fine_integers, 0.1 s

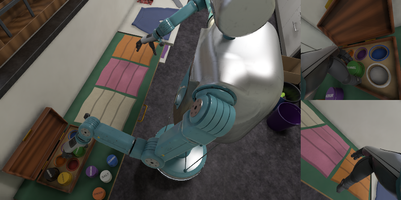R 400 -321 903, 0 0 -100, 100 0 0, 96, tips 15 -12 123, 21 106 124, 4 106 125. L 535 356 829, 0 0 -100, -71 -71 0, 63, tips 15 -8 124, 21 -85 125, 4 -86 125. Base. Camera 162 506 1696, 12 -52 -85, -96 -29 4
39996,-32063,90301,-22213,-22214,13,9600,1502,-1202,12307,2121,10563,12425,404,10632,12533,53458,35613,82914,29020,-12023,17,6261,1518,-779,12431,2141,-8508,12546,366,-8573,12527,0,0,0

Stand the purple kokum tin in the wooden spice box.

39999,-32059,90301,-22213,-22214,12,9600,1500,-1198,12308,2123,10560,12426,403,10630,12534,53458,35613,83314,29021,-12018,15,6288,1451,-766,12432,2136,-8531,12545,371,-8596,12530,-18,-7,0
